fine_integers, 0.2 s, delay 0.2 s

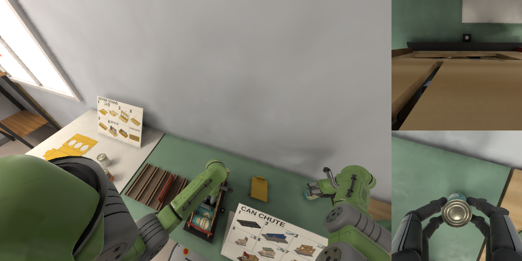R 615 -467 74, 13 4 -99, 25 -97 0, 35, tips 19 -25 146, 18 26 146, -18 27 146, -18 -26 146. L 388 54 92, 0 0 -100, -100 3 0, 46, tips 19 30 146, 18 -32 146, -18 -31 146, -18 31 146. Base. Camera 109 28 863, 64 26 -73, 37 -93 0
61500,-46750,7402,-30897,-4001,-2160,3488,1903,-2487,14627,1842,2601,14610,-1842,2701,14618,-1842,-2642,14622,38808,5404,9233,21905,-22475,-38,4647,1867,3031,14614,1842,-3216,14628,-1842,-3145,14630,-1842,3105,14635,0,0,0

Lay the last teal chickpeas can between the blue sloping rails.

61513,-46738,7434,-30895,-4003,-2174,1984,1875,-771,14009,1842,141,13708,-1842,148,13717,-1842,-133,13718,38852,5406,8584,21929,-22493,49,3155,1865,1295,14127,1842,-469,13831,-1842,-505,13836,-1842,471,13844,13,-2,0
